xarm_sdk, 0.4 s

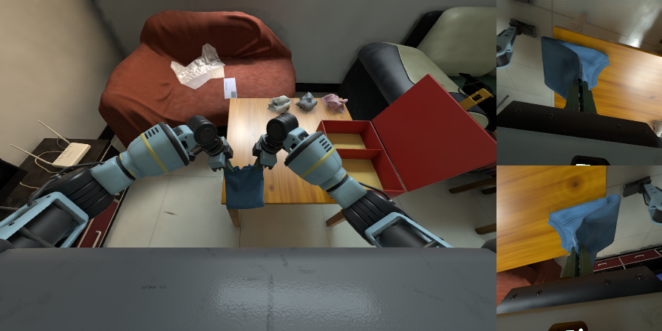R 538 -31 674, -6 32 -94, -100 0 7, 4. L 532 69 668, -6 -31 -95, 100 -1 -6, 4. Base. Head 0 58. Camera 207 0 1216, 53 0 -85, 0 -100 0
right.set_servo_cartesian([537.5, -31.0, 674.2, 176.1, 18.8, -91.1])
right.set_gripper_position(31)
left.set_servo_cartesian([532.4, 69.2, 668.3, -176.2, 18.1, 90.6])
left.set_gripper_position(33)
base.move(0.0, 0.0, 0.0)
head.move(0.0, 58.1)

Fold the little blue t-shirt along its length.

right.set_servo_cartesian([540.3, -31.1, 670.5, 176.0, 18.8, -91.2])
right.set_gripper_position(0)
left.set_servo_cartesian([536.2, 69.5, 664.1, -176.3, 17.8, 90.7])
left.set_gripper_position(42)
base.move(0.1, 0.1, 0.0)
